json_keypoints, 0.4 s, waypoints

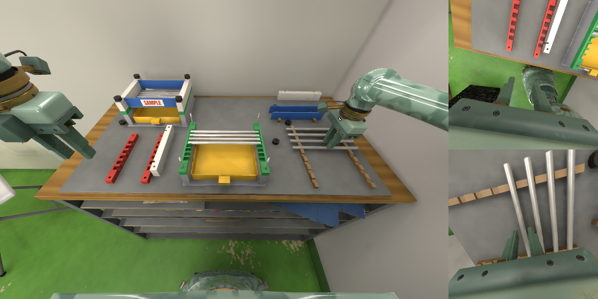R 550 -380 57, 0 0 -100, 100 -1 0, 21. L 374 300 219, 1 0 -100, -1 -100 0, 36. Base. Head 0 50. Camera 183 0 456, 64 0 -77, 0 -100 0
{"right": {"points": [549.8, -380.2, 177.2, 529.5, -380.2, 57.3, 570.0, -380.5, 57.2]}, "left": {"points": [373.2, 300.2, 339.3, 374.2, 272.1, 219.4, 374.5, 327.9, 219.3]}, "base": [0.0, 0.0, 0.000], "head": [-0.001, 0.874]}

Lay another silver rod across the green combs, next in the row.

{"right": {"points": [549.9, -380.3, 153.3, 529.9, -380.2, 33.3, 570.4, -380.5, 33.3]}, "left": {"points": [373.3, 300.5, 339.2, 374.3, 272.4, 219.3, 374.6, 328.2, 219.2]}, "base": [0.0, 0.1, 0.000]}
